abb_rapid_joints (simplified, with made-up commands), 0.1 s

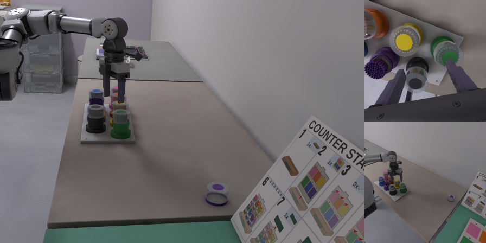R joints -83 106 75 126 69 92 112, 589 102 137, 0 0 -100, 37 -93 0, 72. Torso joints 546. Base. Camera 311 -1130 544, 37 86 -36, 93 -37 8
MoveAbsJ [-83.1,105.6,74.9,126.5,68.6,92.1,112.2], v10, fine, tool0;
g_MoveTo 71.6;
Set_torso [546.2];
Set_base [0.0,0.0,0.0];

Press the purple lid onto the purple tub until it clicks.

MoveAbsJ [-73.9,107.5,76.3,125.2,67.9,90.1,104.6], v400, fine, tool0;
